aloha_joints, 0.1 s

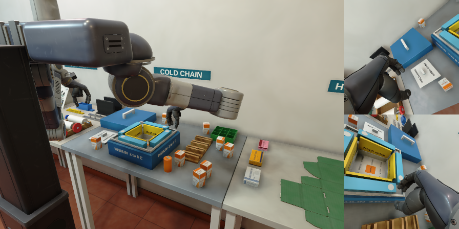R joints 39 74 -94 78 91 -49 -29, 547 -90 153, 0 0 -100, 47 88 0, 30, tips 15 24 124, 24 69 125, 7 69 125, -10 40 64, -22 39 59. L joints 53 27 -8 119 32 -113 -24, 383 389 252, 0 0 -100, -100 0 0, 48, tips 15 -15 124, 23 -78 125, 6 -78 125, -10 -40 66, -21 -39 60. Torso joints 708. Base. Camera -312 -538 589, 82 44 -36, 47 -88 0
[0.927, 0.467, -0.138, 2.077, 0.557, -1.979, -0.414, 0.50, 0.015, -0.015, 0.124, 0.023, -0.078, 0.125, 0.006, -0.078, 0.125, -0.010, -0.040, 0.066, -0.021, -0.039, 0.060, 0.682, 1.284, -1.648, 1.368, 1.593, -0.848, -0.497, 0.31, 0.015, 0.024, 0.124, 0.024, 0.069, 0.125, 0.007, 0.069, 0.125, -0.010, 0.040, 0.064, -0.022, 0.039, 0.059, 0.708, 0.000, 0.000, 0.000]

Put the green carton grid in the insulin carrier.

[0.927, 0.467, -0.138, 2.077, 0.557, -1.980, -0.413, 0.50, 0.015, -0.014, 0.124, 0.023, -0.079, 0.125, 0.007, -0.078, 0.125, -0.010, -0.040, 0.067, -0.021, -0.039, 0.059, 0.698, 1.300, -1.657, 1.337, 1.537, -0.809, -0.358, 0.38, 0.015, 0.020, 0.124, 0.024, 0.072, 0.125, 0.007, 0.072, 0.125, -0.010, 0.040, 0.065, -0.022, 0.039, 0.059, 0.708, 0.000, 0.000, 0.000]
